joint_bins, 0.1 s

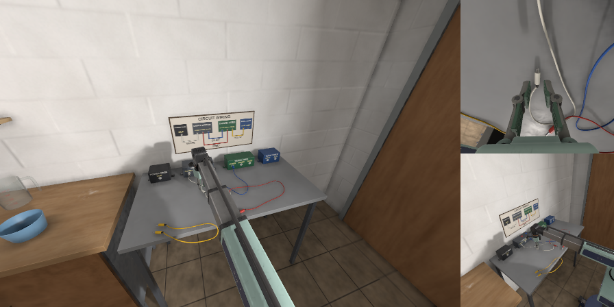R joints -7 99 130 159 0 -100 -28, 782 95 888, 0 0 -100, 57 -82 0, 25. Torso joints 503. Base. Camera 42 144 1520, 84 -25 -49, -29 -96 0

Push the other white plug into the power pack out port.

128 126 127 127 128 130 130 58 128 128 128 128
